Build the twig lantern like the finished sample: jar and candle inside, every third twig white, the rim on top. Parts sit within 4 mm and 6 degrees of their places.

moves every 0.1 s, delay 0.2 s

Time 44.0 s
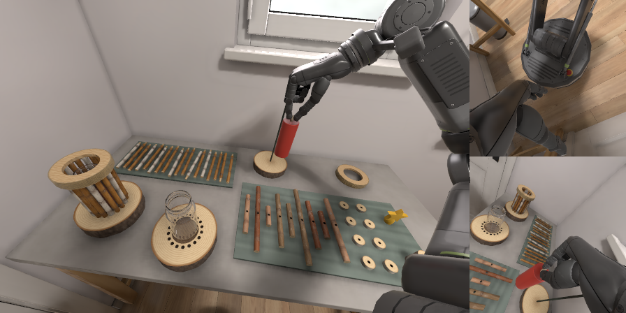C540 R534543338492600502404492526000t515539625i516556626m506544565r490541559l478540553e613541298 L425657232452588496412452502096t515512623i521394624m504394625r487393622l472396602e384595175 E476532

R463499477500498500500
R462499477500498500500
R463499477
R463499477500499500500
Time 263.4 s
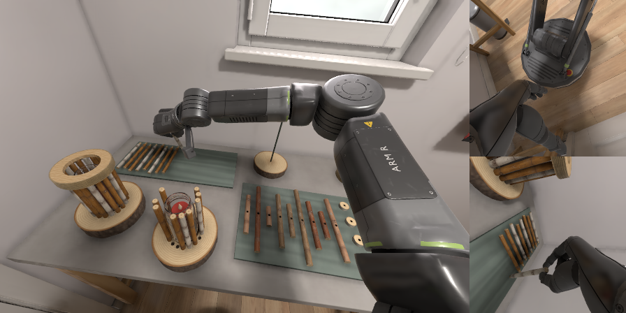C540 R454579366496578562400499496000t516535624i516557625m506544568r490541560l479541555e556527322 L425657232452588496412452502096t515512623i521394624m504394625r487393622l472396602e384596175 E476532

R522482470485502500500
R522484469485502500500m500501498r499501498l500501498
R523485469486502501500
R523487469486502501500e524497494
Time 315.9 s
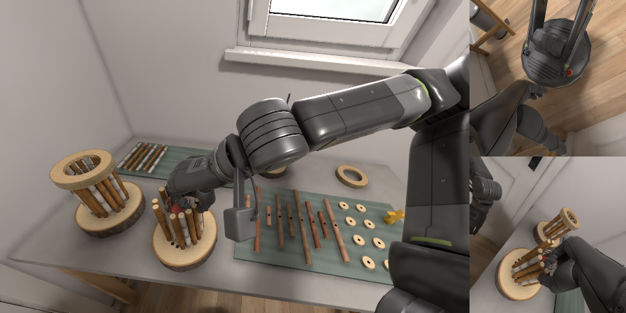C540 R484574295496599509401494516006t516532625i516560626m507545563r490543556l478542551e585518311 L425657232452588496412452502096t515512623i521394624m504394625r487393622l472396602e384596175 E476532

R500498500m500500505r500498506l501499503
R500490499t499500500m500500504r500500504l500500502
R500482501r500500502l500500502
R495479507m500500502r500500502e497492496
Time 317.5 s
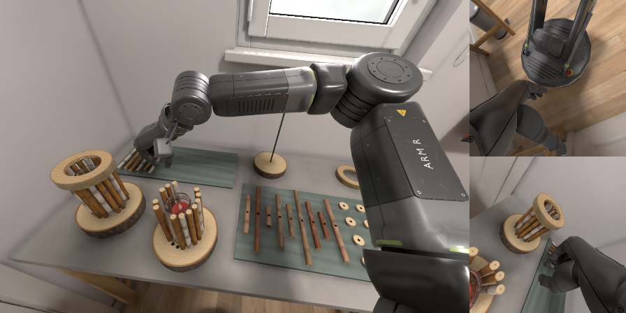C540 R453580332500599517401498511007t515531625i515563626m507543574r490540566l479540559e553524321 L425657232452588496412452502096t515512623i521394624m504394625r487393622l472396602e384596175 E476532

R469528538504498500500
R469528538504499499500e459526501
R469528538504499499500
R470529535
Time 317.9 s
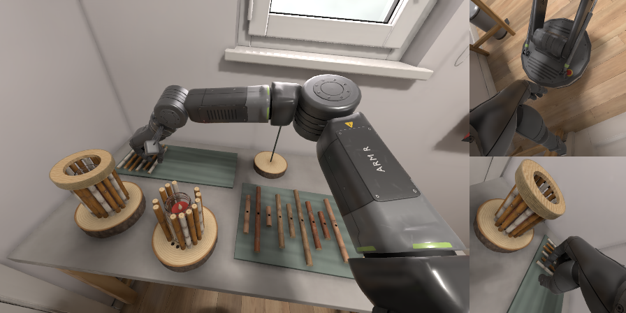C540 R440591347501598521400499509007t515531625i515563626m507543574r490540566l479540559e538535323 L425657232452588496412452502096t515512623i521394624m504394625r487393622l472396602e384596175 E476532

R474532531503499500500
R483531521
R493526511
R499515504
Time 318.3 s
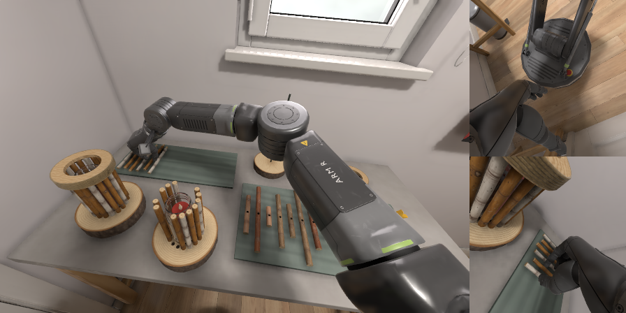C540 R429604361503597525400501508007t515531625i515563626m507543574r490540566l479540559e522548320 L426657232452588496412452502096t515512623i521394624m504394625r487393622l472396602e385596175 E476532

hold
R501500499
hold
hold
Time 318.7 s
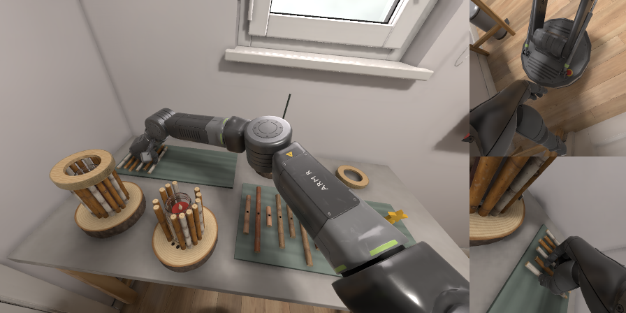C540 R427610363502597526400500508007t515531625i515563626m507543574r490540566l479540559e521551320 L426657232452588496412452502096t515512623i521394624m504394625r487393622l472396602e385596175 E476532

hold
hold
R502498499
hold
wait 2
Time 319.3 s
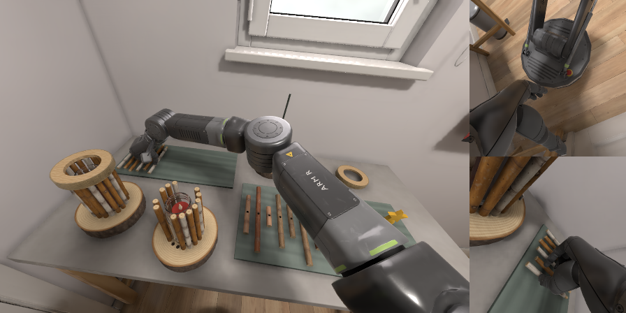C540 R428610363502597526400500508007t515531625i515563626m507543574r490540566l479540559e522551320 L426657232452588496412452502096t515512623i521394624m504394625r487393622l472396602e385596175 E476532

R501506497
R501513494e499503500
R502515494
R503510496
hold
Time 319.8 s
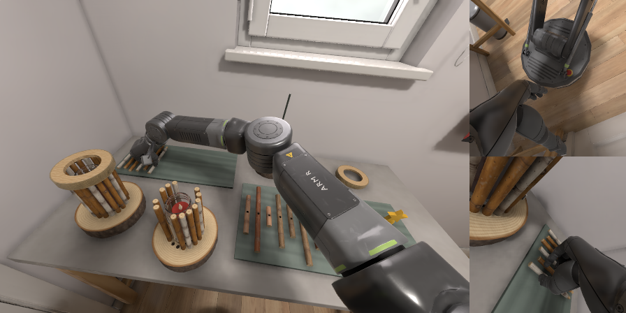C540 R428614361502597526400500508007t515531625i515563626m507543574r490540566l479540559e522552320 L426657232452588496412452502096t515512623i521394624m504394625r487393622l472396602e385596175 E476532

R502501499
hold
Rt500506500i501493500
hold
Ri501493500
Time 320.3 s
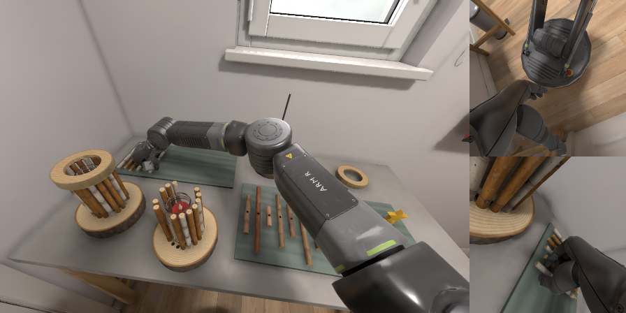C540 R428616361502597526400500508007t515531625i515562626m507543574r490540566l479540559e522553320 L426657232452588496412452502096t515512623i521394624m504394625r487393622l472396602e385596175 E476532

Rt500502499i500496499
R501500500t500504498i500494498m500500499r500500498l500500499
Ri501494498m500500497r500500497l500500498
R501499496
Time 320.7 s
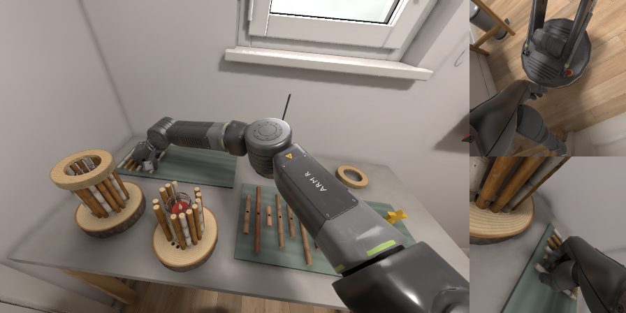C540 R428616361502597526400500508001t515535625i516557626m507543574r490540566l479540559e522553320 L426657232452588496412452502096t515512623i521394624m504394625r487393622l472396602e385596175 E476532

R501499489i501496499m500500497r500501498l500500498
R500499483
R500499481
R500499484
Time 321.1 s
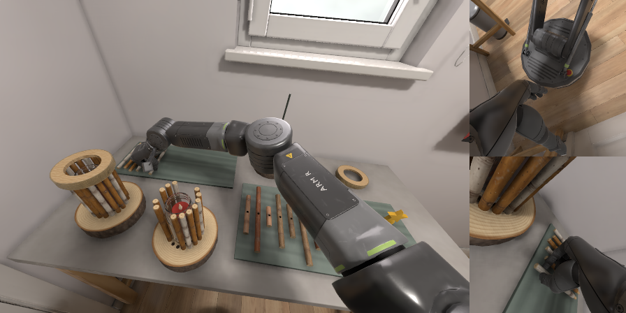C540 R428616358502597526400500508001t515535624i516557626m507543571r490540563l479540557e523551321 L426657232452588496412452502096t515512623i521394624m504394625r487393622l472396602e385596175 E476532

R501499489t501504499m500500499r500500499
Rt501502500i500498499
R501499498t501500500i500499500m500500501r500500501
Rt500499500i500501500m500500501r500500501
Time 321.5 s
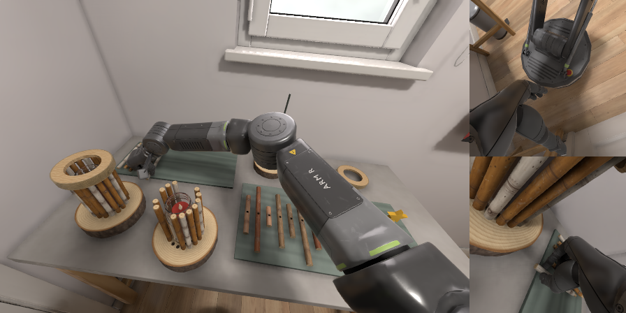C540 R427616353502597526400500508000t514535624i516557626m507543570r490541563l479540556e524549321 L426657232452588496412452502096t515512623i521394624m504394625r487393622l472396602e385596175 E476532

Rt500498500i500502500
Rt500498500i500503500
Rt500497500i500503500
Rt500497500i499504500
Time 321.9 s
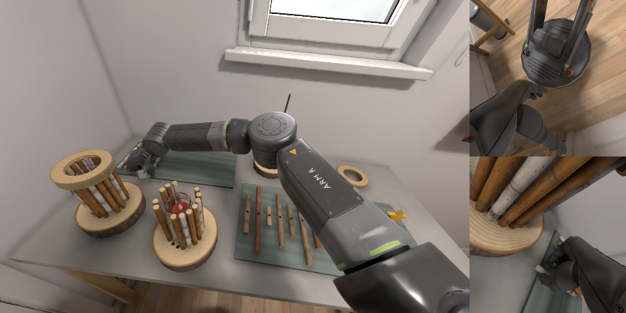C540 R427616353502597526400500508003t514533624i516558626m507543570r490541563l479540556e524549321 L426657232452588496412452502096t515512623i521394624m504394625r487393622l472396602e385596175 E476532

Rt500499500i499504500m500500501r500500501l500500501
Ri499502500m500500502r500500502l500500502
Rt501501500i500501499
R501499496m500500502r500500502l500500502
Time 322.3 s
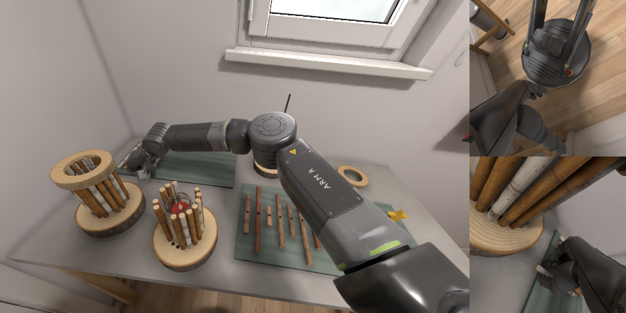C540 R427616353502597526400500508008t514530624i515563626m507543571r490541563l479540557e524549321 L426657232452588496412452502096t515512623i521394624m504394625r487393622l472396602e385596175 E476532

R500498490e499493499
R500499488m499500502
R500502492
R501504497
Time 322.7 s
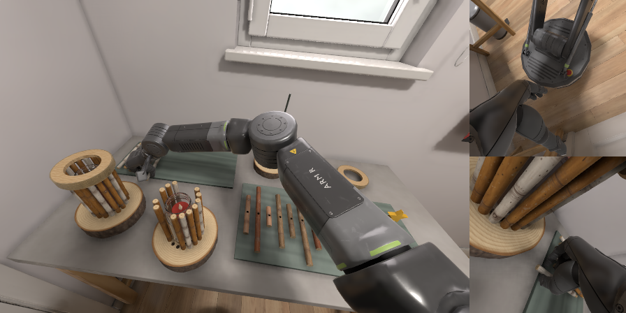C540 R427616350502597526400500508007t515531624i516563625m507543573r490541566l478540559e524547321 L426657232452588496412452502096t515512623i521394624m504394625r487393622l472396602e385596175 E476532

hold
R501500500
hold
hold
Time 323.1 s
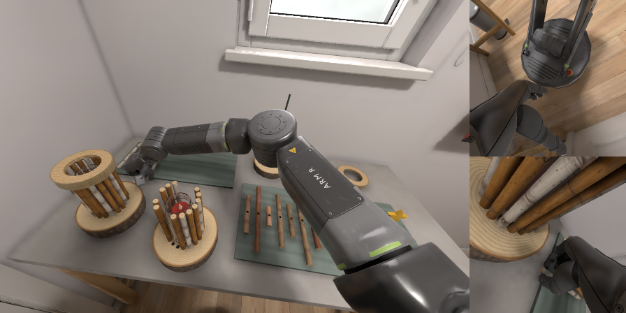C540 R427617349502597526400500508007t515531624i516563625m506543575r490541566l478540559e524548321 L426657232452588496412452502096t515512623i521394624m504394625r487393622l472396602e385596175 E476532

hold
Rt500505500i500496500
hold
Rt500505500
Rt500505500i500496500
Rt500502499i500499499m500500499
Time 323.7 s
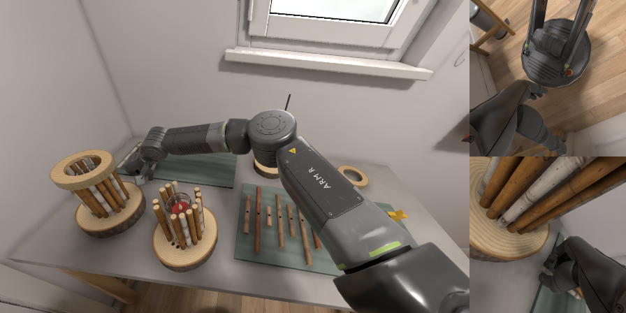C540 R427617349502597526400500508002t515535625i516560625m506543575r490541566l478540559e523548321 L426657232452588496412452502096t515512623i521394624m504394625r487393622l472396602e385596175 E476532

Rm500500498r500500499l501500499
R502497500t500501499i500499499
R502494500501500500500m500500498r500500498
R501489501502500500500l500500499
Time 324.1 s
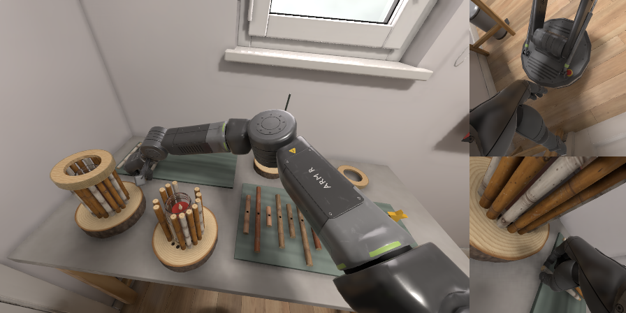C540 R427617349502597526400500508001t515535624i516560625m506544573r490541565l479540559e524548321 L426657232452588496412452502096t515512623i521394624m504394625r487393622l472396602e385596175 E476532

R501484502503500500500
R501480503504500500500
R502478504504500499500
R501478504505500499500
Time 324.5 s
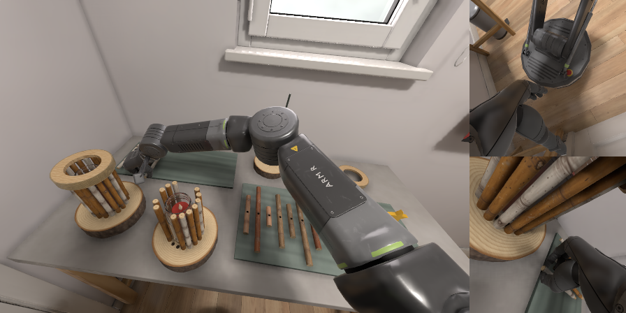C540 R427614350502596528400500508002t515535624i516560625m506544572r491541564l479540558e524546321 L426657232452588496412452502096t515512623i521394624m504394625r487393622l472396602e385596175 E476532

R501479505505500500500e499484497
R501481505506500500500e500485497
R502481507506500500500e500486497
R502482507507500499500e499491498
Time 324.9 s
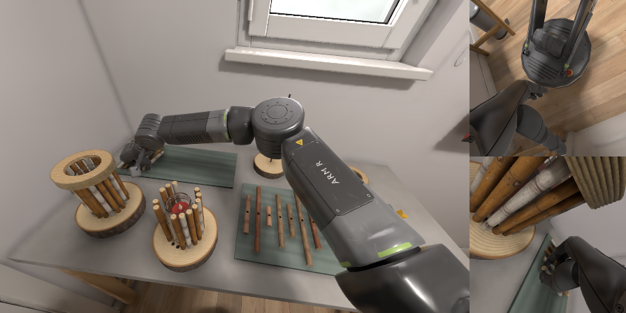C540 R427605353503594535400500508002t515535624i516560625m506544572r491541564l479540557e524539320 L426657232452588496412452502096t515512623i521394624m504394625r487393622l472396602e385596175 E476532

R502483508507500499500e500490497
R502485507507500499500
R502485508508500500500
R502486508509500500500
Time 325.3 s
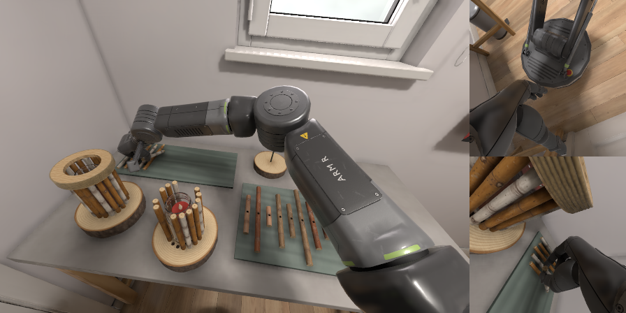C540 R428598356504590543400501508002t515535624i516560625m506544572r491541564l479540557e524534319 L426657232452588496412452502096t515512623i521394624m504394625r487393622l472396602e385596175 E476532

R502487508509500500500
R502488508509500499500
R502489508510500499500
R502490508510500499500e499500500
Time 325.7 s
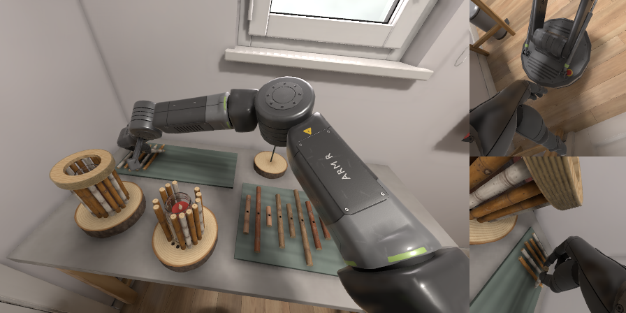C540 R428592360504584554400500508002t515535624i516560625m506544572r491541564l479540557e524531318 L426657232452588496412452502096t515512623i521394624m504394625r487393622l472396602e385596175 E476532

R502490508511500499500e501503501
R502492508511500499500e500501500
R502492508512500500500
R501495505509500500500
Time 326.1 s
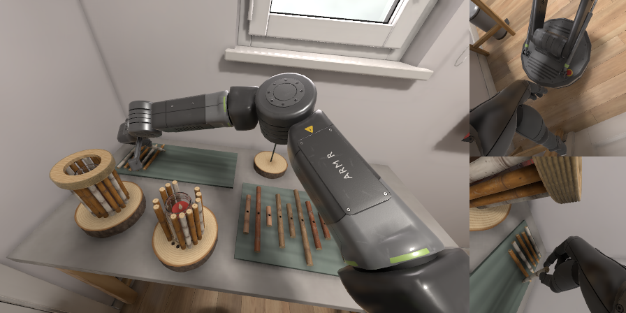C540 R428589364506576565400501508002t515535624i516560625m506544572r491541564l479540557e524531318 L425657232452588496412452502096t515512623i521394624m504394625r487393622l472396602e385596175 E476532

R501495502505500500500
hold
hold
R501499500
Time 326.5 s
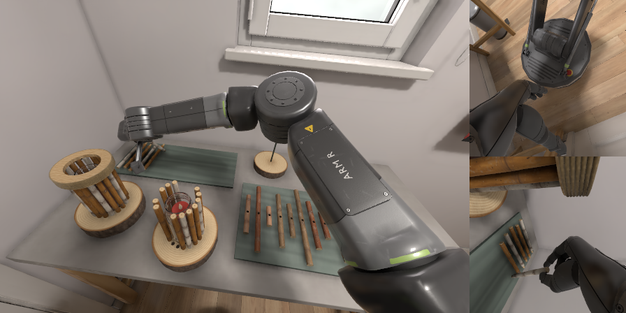C540 R428587366506568573400500508002t515535624i516560625m506544572r491541564l479540557e524530317 L426657232452588496412452502096t515512623i521394624m504394625r487393622l472396602e385596175 E476532

Rt500503499i500497499
Rt501508498i501493498m500500498r499500498l500500499
R502497499t501511497i502490497m500500497r499500497l500500498
R505488498495500500500
R508478496490500501500m500500497r500500497l501501498
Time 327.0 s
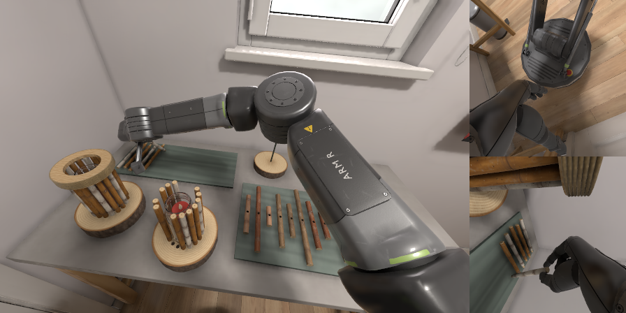C540 R428587366506568573400500508000t515536624i516559625m506544571r490541562l479540557e524530317 L426657232452588496412452502096t515512623i521394624m504394625r487393622l472396602e385596175 E476532

R511472489488500502500i501490497m500500497r500501497l501501498
R513474481488500502500m500500497l501501498
R515478472487500501500m500500497r500501497l500500498e520484499
R517482466487500501500e520484499
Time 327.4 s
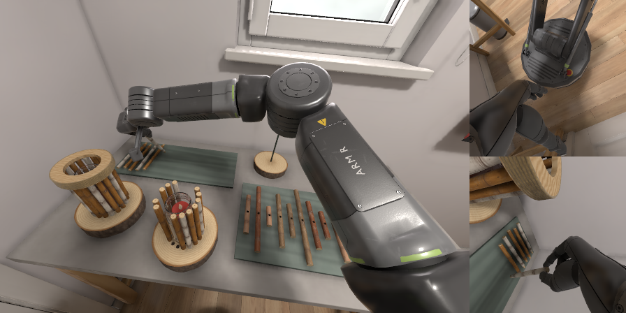C540 R432578362505578562400500508000t515536624i516558625m506544567r490541559l479541554e530525317 L426657232452588496412452502096t515512623i521394624m504394625r487393622l472396602e385596175 E476532

R519485462487500501500m500500497r500501498l500500498e522485499
R520485461487500501500e523487499
R520487462487500501500e522490499
R519488463487500501500m500501498r500501499l500501499
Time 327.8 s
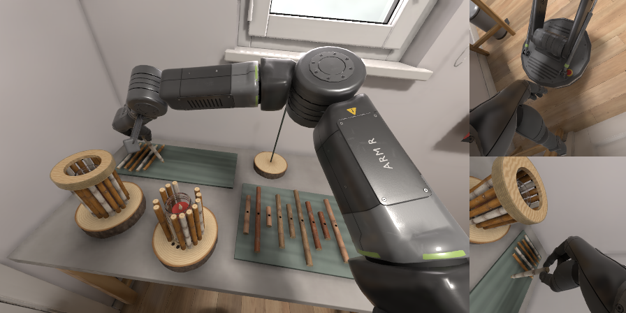C540 R438573347503588547400499508000t515536624i516558625m506544564r490542557l478541552e539519317 L425657232452588496412452502096t515512623i521394624m504394625r487393622l472396602e384596175 E476532

R519488463487500501500
R519489463487500501500
R520491463487500501500e520495499
R519494462487500501500e518495498
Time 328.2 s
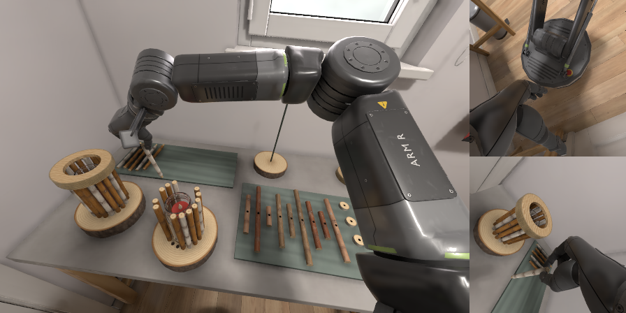C540 R446568331502595531400499508000t515536624i516558625m506545562r490543556l478542551e547517317 L426657232452588496412452502096t515512623i521394624m504394625r487393622l472396602e384596175 E476532

R518497459491500501500
R516500457495500500500
R515501455
R514504454e504486492
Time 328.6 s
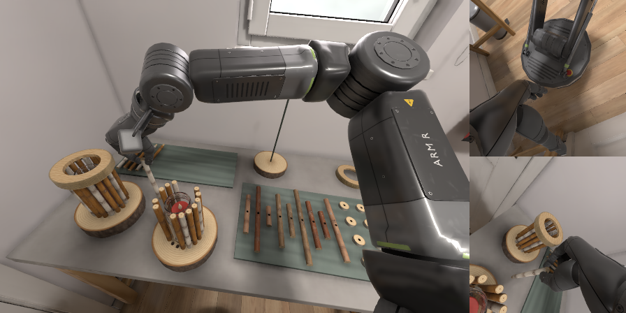C540 R452567315500598519400499508000t515536624i516558625m506545562r490543556l478542551e554514316 L425657232452588496412452502096t515512623i521394624m504394625r487393622l472396602e384596175 E476532

R513505460e502487492
R510504468e500489493
R507503482
R503500493499500500500
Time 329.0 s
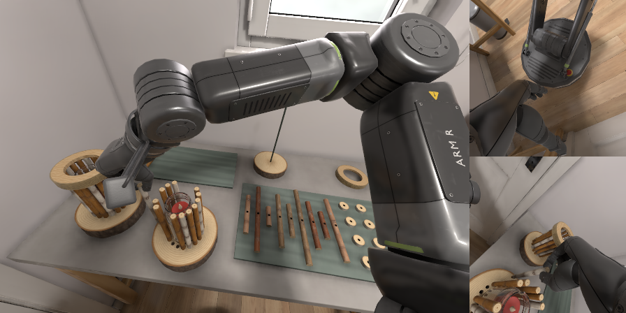C540 R457569299501598519400499508000t515536624i516558625m506545562r490543556l478542551e555509313 L425657232452588496412452502096t515512623i521394624m504394625r487393622l472396602e384596175 E476532

hold
hold
hold
R507501507499500501500
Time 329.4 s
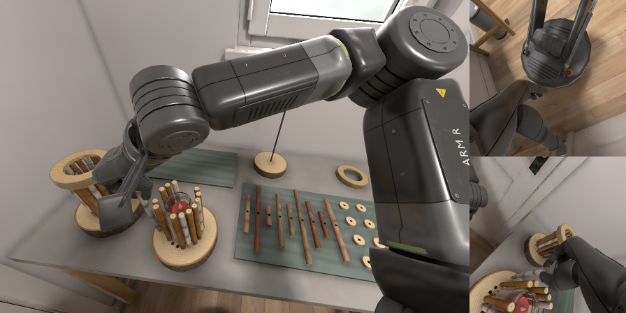C540 R458569297501598518400499508000t515536624i516558625m506545562r490543556l478542551e555509313 L425657232452588496412452502096t515512623i521394624m504394625r487393622l472396602e384596175 E476532

R513502514498500502500
R517503512498500502500
R516501505
R510500500
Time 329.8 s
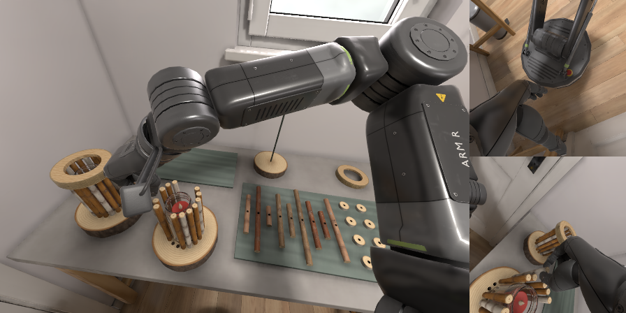C540 R461570301499599516400498508000t515536624i516558625m506545562r490543556l478542551e561512314 L425657232452588496412452502096t515512623i521394624m504394625r487393622l472396602e384596175 E476532

hold
hold
R501499500
hold
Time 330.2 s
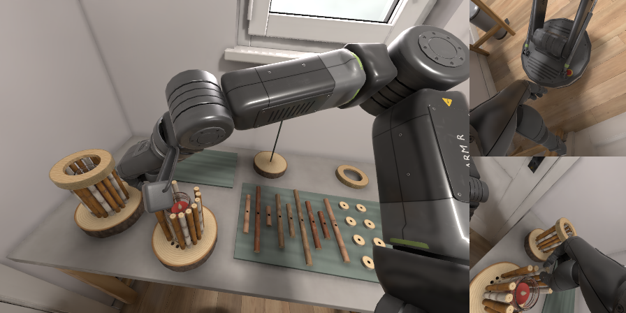C540 R464570301499599516400498508000t515536624i516558625m506545562r490543556l478542551e563513314 L425657232452588496412452502096t515512623i521394624m504394625r487393622l472396602e384596175 E476532

hold
R501500500
R501501501
R501502501
R501503500
R501503500
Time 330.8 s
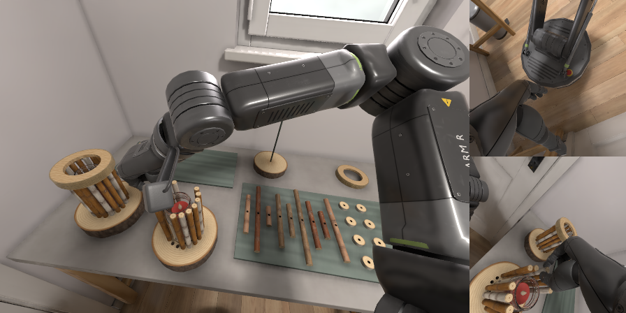C540 R464571301499599516400498508000t515536624i516558625m506545562r490543556l478542551e563513315 L425657232452588496412452502096t515512623i521394624m504394625r487393622l472396602e384596175 E476532

R501503500
hold
hold
hold
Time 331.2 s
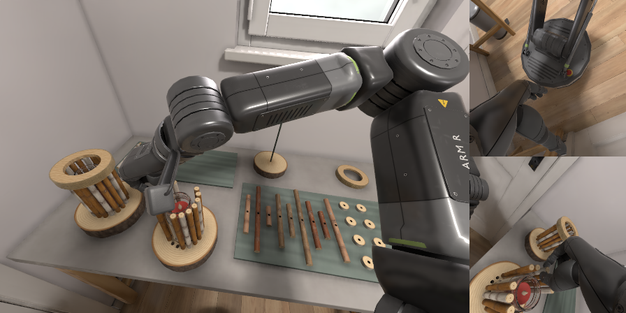C540 R464572301499599516400498508000t515536624i516558625m506545562r490543556l478542551e563513315 L425657232452588496412452502096t515512623i521394624m504394625r487393622l472396602e384596175 E476532

R501501499
R501503499
R501503500
R501502500t501508498i501493498
Rt500503499i500498499
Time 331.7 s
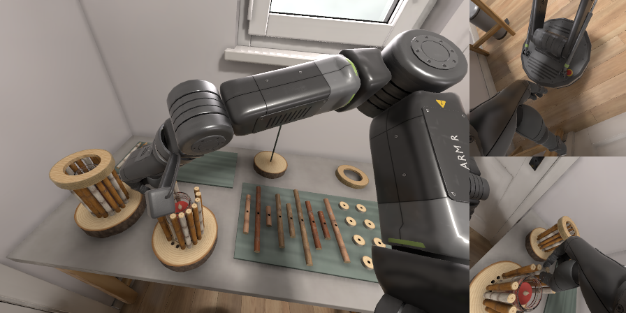C540 R464574301499599516400498508000t515536624i516558625m506545562r490543556l478542551e563514315 L425657232452588496412452502096t515512623i521394624m504394625r487393622l472396602e384596175 E476532

Rt500499500i500501500
Ri500501500
Rt500498500i500502500
Rt500498500i500502500
Rt500498500
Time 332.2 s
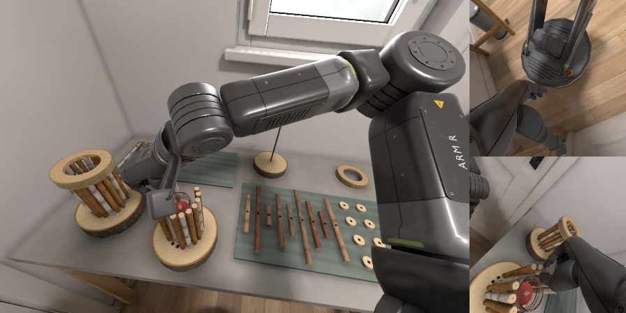C540 R464574301499599516400498508003t515535624i516560625m506545562r490543556l478542551e563514315 L425657232452588496412452502096t515512623i521394624m504394625r487393622l472396602e384596175 E476532

Rt500497500m500500502r500499502l500499501
R501497500m500497504r500498504l501497503
R501489500m500499506l501498505e502493496
R501480500m500499508r500499506
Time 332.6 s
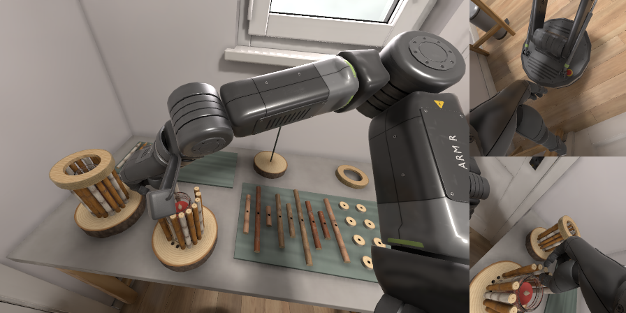C540 R464574301499599516400498508007t515532624i516562625m506545563r490542557l478541551e563514315 L425657232452588496412452502096t515512623i521394624m504394625r487393622l472396602e384596175 E476532

R501475499l500500502
R501476499m500500505r500500504l500500502
R501484500
Rm500500502r500500502l500500502
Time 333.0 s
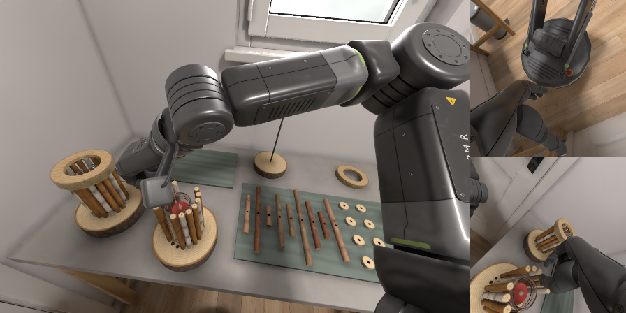C540 R464568301499599516400498508007t515531624i516562625m506543571r490541563l479539556e564511314 L425657232452588496412452502096t515512623i521394624m504394625r487393622l472396602e384596175 E476532

hold
Rm500500501l500500502
Rr500500501
hold
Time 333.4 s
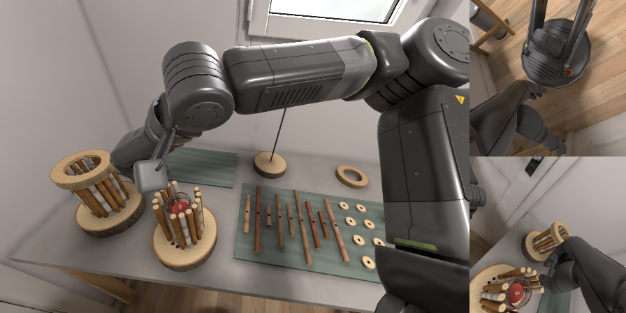C540 R464564301499599516400498508007t515531624i516562625m506543573r490541565l478539558e564511313 L425657232452588496412452502096t515512623i521394624m504394625r487393622l472396602e384596175 E476532

Rl501500501
R501500500
hold
hold
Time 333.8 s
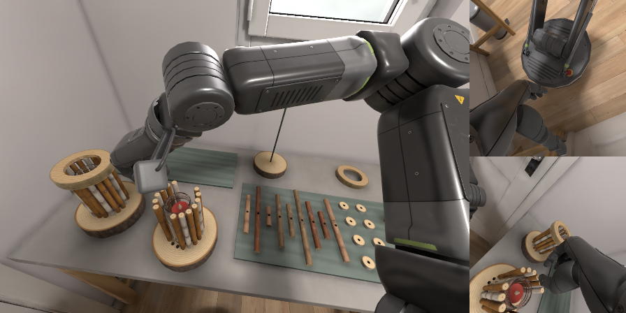C540 R464564301499599516400498508007t515531624i516562625m506543574r490541566l479539559e564511313 L425657232452588496412452502096t515512623i521394624m504394625r487393622l472396602e384596175 E476532

hold
B501500504
B503501514
B506501529
B510502544
